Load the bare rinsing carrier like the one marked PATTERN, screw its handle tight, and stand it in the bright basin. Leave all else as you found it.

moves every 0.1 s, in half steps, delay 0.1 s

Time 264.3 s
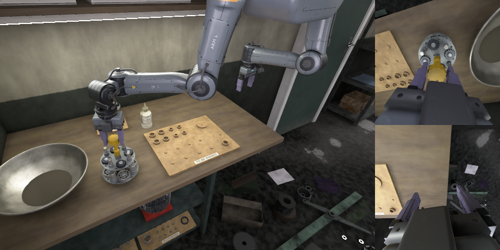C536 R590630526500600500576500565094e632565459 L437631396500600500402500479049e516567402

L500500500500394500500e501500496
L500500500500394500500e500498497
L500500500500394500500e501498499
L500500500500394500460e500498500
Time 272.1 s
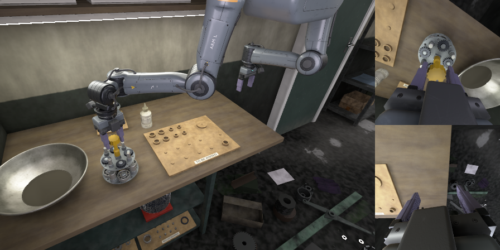C536 R590631526500600500576500565094e632565459 L437632395500600500440500420049e516567402

L500500500500394500460e500500500
L501500501500394500460e497500503
L500500500500402500460e499500501
L500498500500440500500
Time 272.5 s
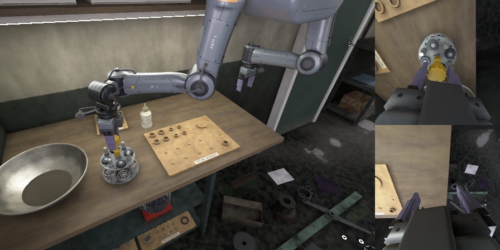C536 R590630526500600500576500565094e632565459 L437632395500600500516500401049e516567402

L500500500500480500460
L500500500500496500490
L500500500500500500490
L501500499500500500490
hold
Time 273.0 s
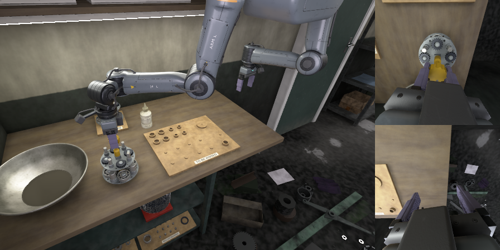C536 R590630526500600500576500565094e632565459 L437632396500600500534500406040e515567403

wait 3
L500500500500544500500
L500502500500588500500
L501504499500604500500
L500506497500604500500
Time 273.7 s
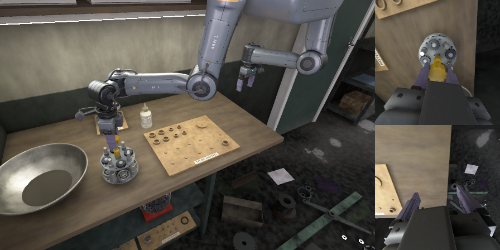C536 R590630526500600500576500565094e632565459 L437632396500600500502500400040e518567401

L500506497500604500500
L500508497500604500500
L500508497500604500500
L500508497499604501500
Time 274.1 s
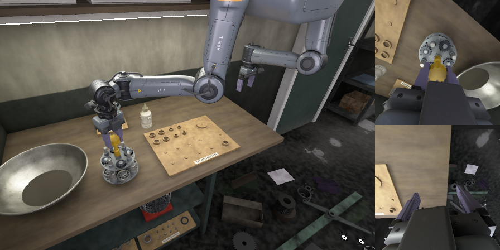C536 R590630526500600500576500565094e632565459 L437632396500600500430500428040e523567399

L500508497499604501500
L498508496499604501500
L498508496499606501500
L498508496499604501500
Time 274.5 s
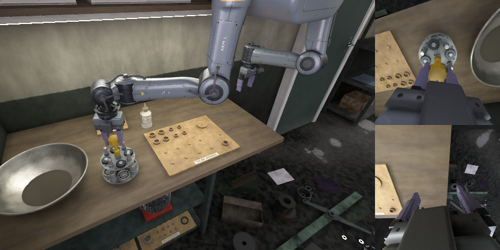C536 R590631526500600500576500565094e632565459 L437632396500600501400500499040e526568397

L498508496499604501500
L497508497499604501500
L497508497499604501500
L497508497499604501500
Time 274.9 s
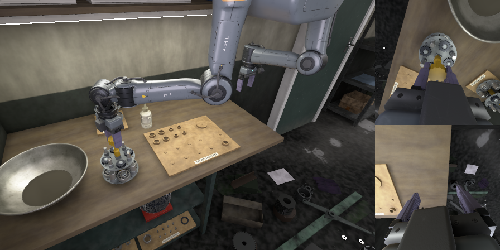C536 R590631526500600500576500565094e632565459 L437632396501600500429500571040e527568397

L497508497499604501500
L496508499500604500500
L496508499500604500500e480498486
L496508499500604500500
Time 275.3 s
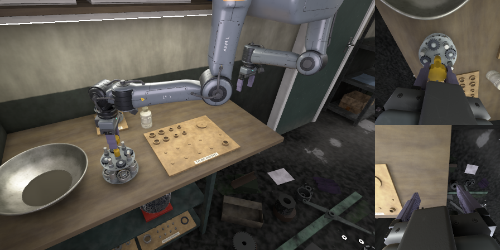C536 R590631526500600500576500565094e632565459 L437632396500600500501500600040e526568396

L496508499500604500500
L496508499500604500500
L497508500501606501500
L497508500501604501500
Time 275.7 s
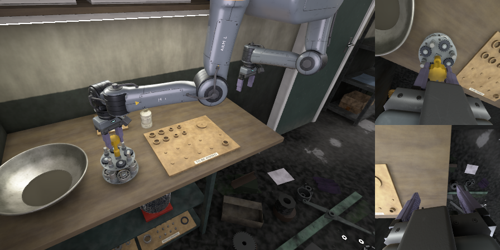C536 R590631526500600500576500565094e632565459 L437632395500600500572500570040e522567394

L497508500500604500500
L497508500499604501500
L497508500499604501500e485496469
L497508500500604500500e498500482
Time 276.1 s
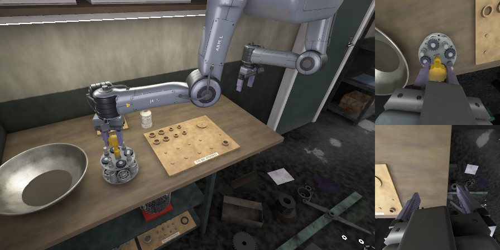C536 R590630526500600500576500565094e632565459 L437632395501600500600499498040e516566390

L499508501501604501500e500498483
L500508500500606500500e498498482
L499506499500608500500e497500486
L500500500500496500500e500500500
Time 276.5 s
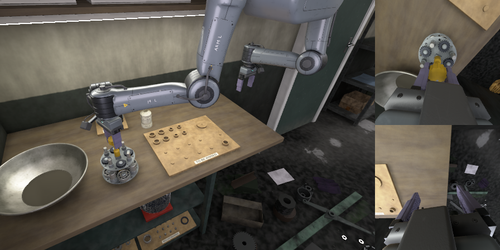C536 R590631526500600500576500565094e632565459 L437632395500600500570500429041e515566389

hold
hold
hold
hold
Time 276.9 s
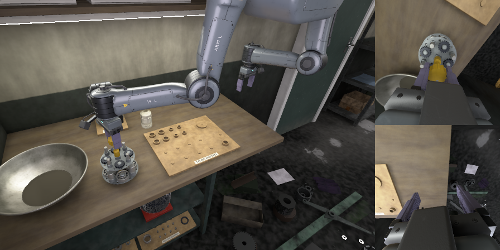C536 R590630526500600500576500565094e632565459 L437633395500600500571500429040e515566389

hold
hold
hold
hold
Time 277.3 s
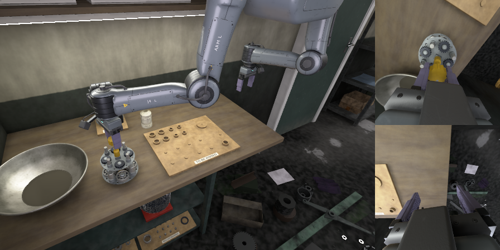C536 R590630526500600500576500565094e632565459 L437633395500600500571500429040e515566389

L500504500500506500500
L500508500500514500500
L500508500500532500500e497498486
L500508500500546500500e500500492
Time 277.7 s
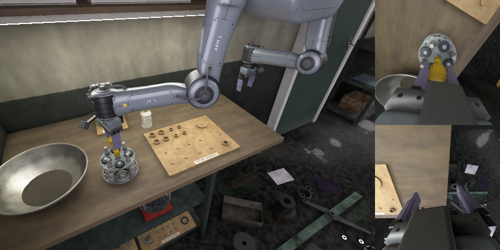C536 R590630526500600500576500565094e632565459 L437633395500600500569500428040e515566388

L501508501500550500500e503500491
L503506503500548500500e501500493
L503506503500532500500
hold
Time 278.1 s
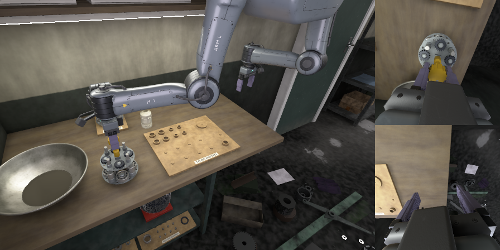C536 R590631526500600500576500565094e632565459 L437633395500600500543500410041e515566388

L501506501501506499500
hold
hold
L501506501500518500500e504500498
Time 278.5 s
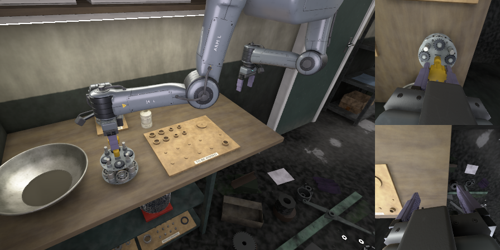C536 R590630526500600500576500565094e632565459 L437633395500600500539500408040e515566388

L501506501500530500500
L503504503500536500500
L503504503500538500500e498498493
L501504501500526500500
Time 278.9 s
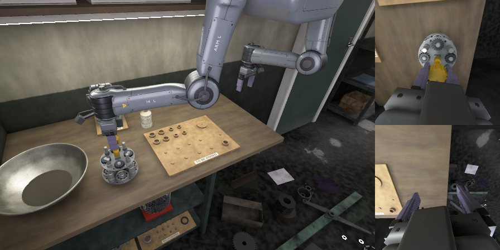C536 R590631526500600500576500565094e632565459 L437633395500600500525500403041e515566387

hold
hold
L501500501
L501496501
L501490501e505502524
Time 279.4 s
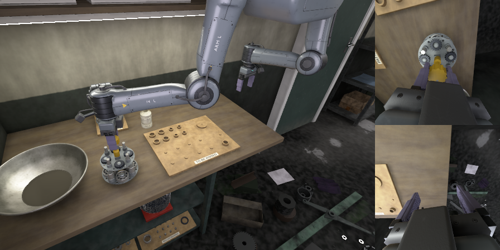C536 R590631526500600500576500565094e632565459 L437633395500600500516500401040e515566387

L501482501e507502537
L499474501e503502544
L493466499e499500551
L487458499e499500557
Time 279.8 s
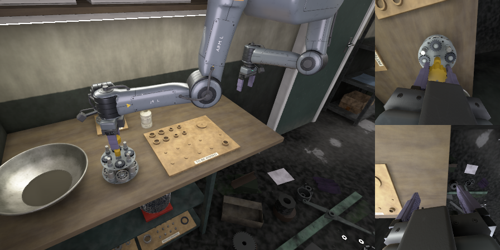C536 R591630526500600500576500565094e632565459 L438632396501600500514500401040e517567391

L487456499e500498555
L492446500e496496571
L493454499e498496561
L493472502e500500511
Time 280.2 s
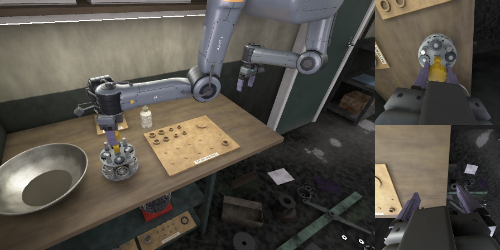C536 R591630526500600500576500565094e632565459 L438626395501600500514500401040e517567401

L494484500e503502497
Re497498497 Le500498494
Re503502503 Le493502504
Re509506505 Le490504510
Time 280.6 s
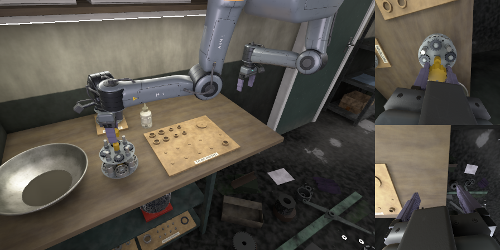C536 R591630526500600500576500565094e631564458 L438624395500600500514500401040e518566401

Re509506505 Le492504512
Re509506505 Le492504512
Re507506504 Le492504509
Re507506504 L494482500e492504512
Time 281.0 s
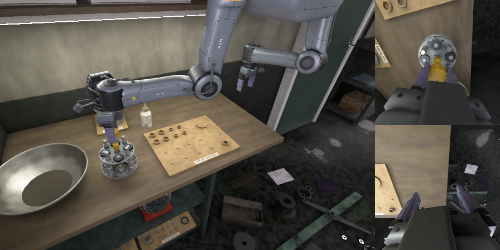C536 R591630526500600500576500565094e631564458 L438624396500600500514500401040e518566402

Re507506504 L493472499500498500500e492504526
L493458499500496500500e490502543
Re503504503 L494440500501492501500e485494560
L490426499501486501500e479490571
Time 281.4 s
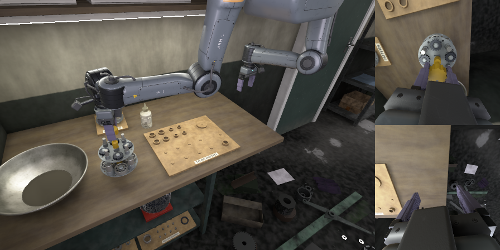C536 R591630526500600500576500565094e631565458 L437620395501600500516499401040e517566405

L480418495500480500500e464484565
L467418488499478501500e453482547
L453430483500480503500e454488514
L443446479500482503500e452492487
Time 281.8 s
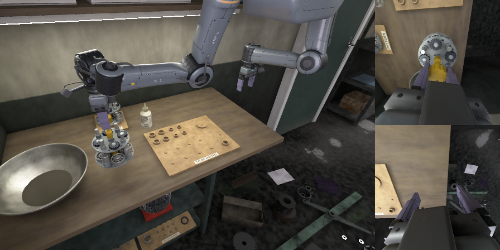C536 R591630526500600500576500565094e632565459 L433606394501600500531500405040e512563417

L433466475499482501500e444492469
L426478471499480501500e438492458
L420480468500480503500e434488454
L420480468501480501500e431482451
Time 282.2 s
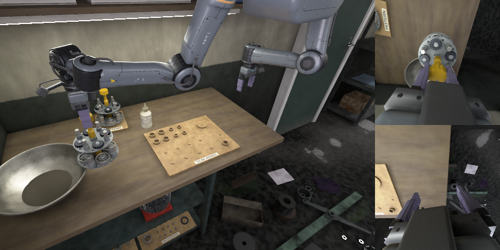C536 R591630526500600500576500565094e632565459 L419603388501600500545500411040e501562410

L417480468501478501500e431476448
L414480469499478501500e432470444
L414478469499478501500e429466444
L416476467500478503500e431460448
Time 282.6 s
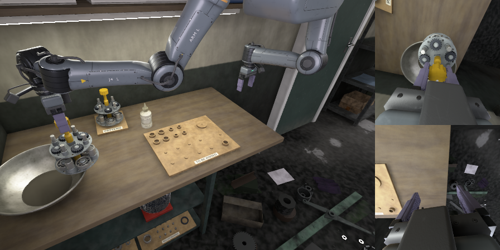C536 R591630526500600500576500565094e632565458 L402604381501600500559499419040e487557397

L414478469500478503500
L414478469501478501500
L420476468501478501500
L426474471499480501500
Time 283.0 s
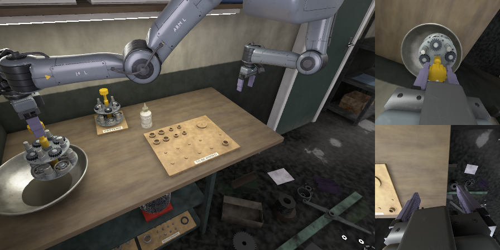C536 R591630526500600500576500565094e632565459 L385604374501600501572500431040e472546385

L440476476499486501500
L456476483500490503500
L473478491
hold
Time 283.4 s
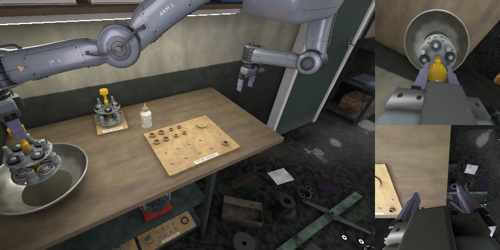C536 R591630526500600500576500565094e632565459 L375604370500600500579500439040e462534379

L493478499500500500500
hold
hold
hold
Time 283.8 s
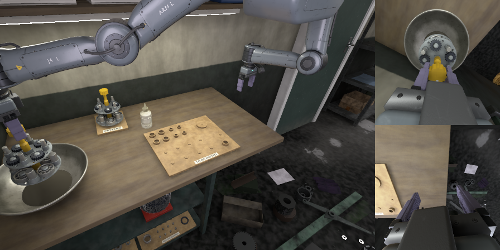C536 R591630526500600500576500565094e632565459 L375604370501600500579499439040e461532379

L490480499
hold
hold
hold
hold
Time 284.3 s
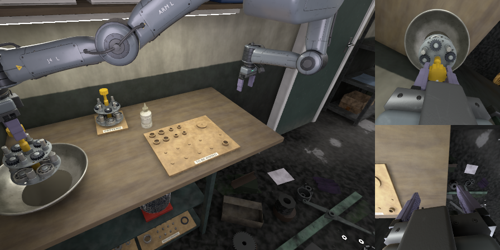C536 R591630526500600500576500565094e632565459 L375604370501600500579500439040e461532379

R494508497e500506500 L491486497e501508501
R494522497e500520500 L491500497e501522501
R494536497e499534499 L493516499e500536503
R494546500e488540492 L494528500e499540501
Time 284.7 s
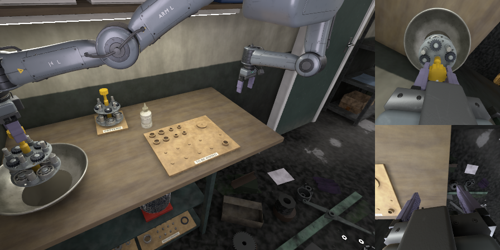C536 R591634526500600500576500565094e631567458 L375607370500600500579500439040e461534379

R494552500e478540485 L493532499e497538500
R493548499e486540492 L491526497e497538500
R493542499e500540500 L490518496e500540500
R494538497e504540501 L491516497e501542501
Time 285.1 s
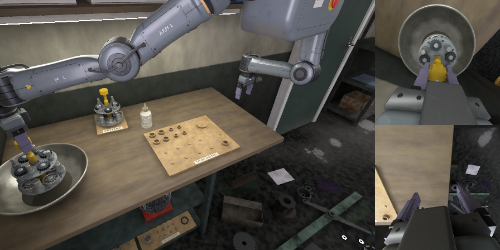C536 R591645527500600500576500565094e628576456 L375617370501600500579500439040e461543379

R494538497e501540501 L493518499e501542501
R493532499e514540508 L493514499e501540501
R493518499e527534518 L491500497e500534503
R496506499
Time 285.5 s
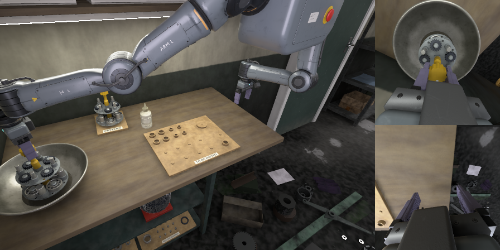C536 R591652526500600500576500565094e630585457 L375625370501600500579500439040e461552379

hold
L489478498
hold
hold
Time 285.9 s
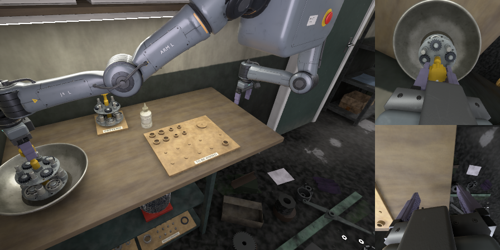C536 R591652526500600500576500565094e632587459 L375625370500600500579500439040e461554380

hold
hold
hold
L490484499
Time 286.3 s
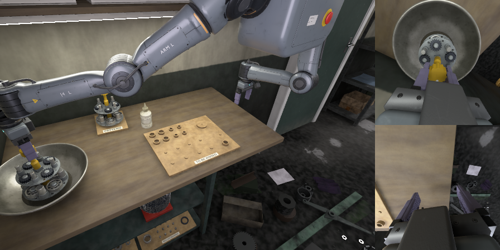C536 R591652526500600500576500565094e632587459 L375625370501600500579500439040e461554380

L490490499
L492494500
L490494499
L490494499
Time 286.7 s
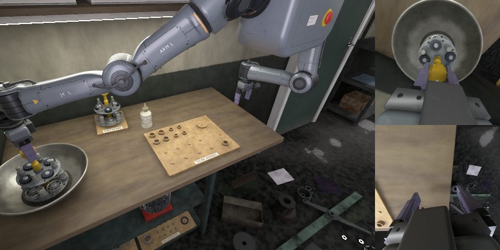C536 R591652526500600500576500565094e632587459 L375627370500600500579500439040e460554379

L490492499
L492492500
L493492499
L496490499
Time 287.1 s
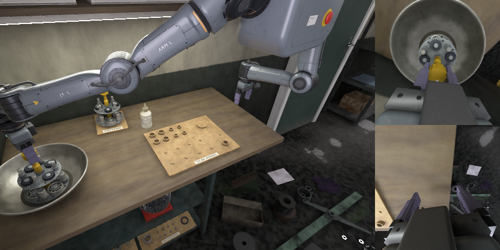C536 R591652526500600500576500565094e632587459 L375630370500600500579500439040e460552379

L496490499
L499494499
L501500499
hold
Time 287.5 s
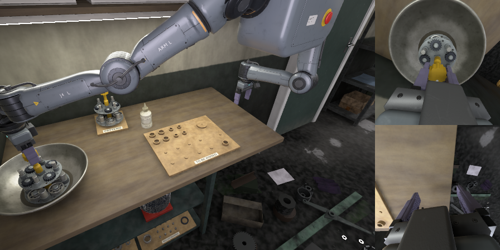C536 R590652526500600500576500565094e632587459 L375631370500600500579500439040e460553379

L503500500
hold
hold
L503504500
